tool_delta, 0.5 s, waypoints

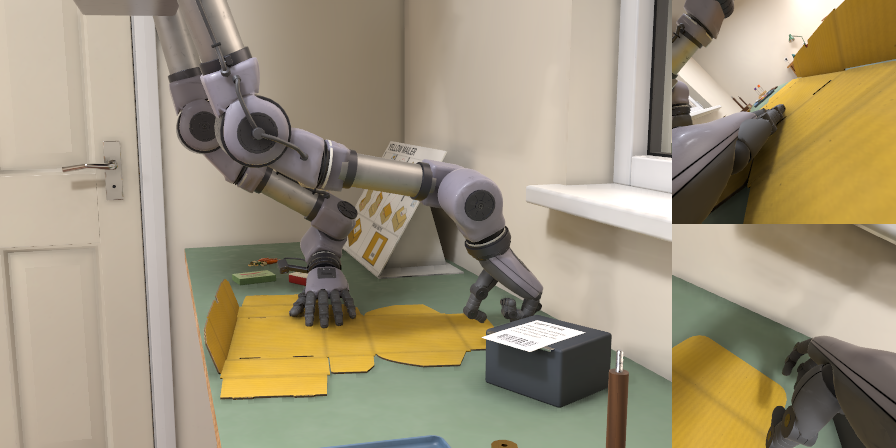R 241 347 1154, -23 96 19, 97 20 15, 26, tips 15 18 108, 23 75 110, 5 43 74, -11 40 66, -27 38 59. L -36 427 1352, 3 94 -34, -2 34 94, 30, tips 56 -104 74, 30 -143 97, 5 -154 101, -20 -144 98, -44 -122 85. Base. Camera 1180, 0 16 99, 100 1 0

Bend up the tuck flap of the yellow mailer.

R503512508500499501499t500500500i500500500m500500500r500501500l500500499 L506520513486502498485t500500500i497525520m500528522r502513512l500500500 B500500500
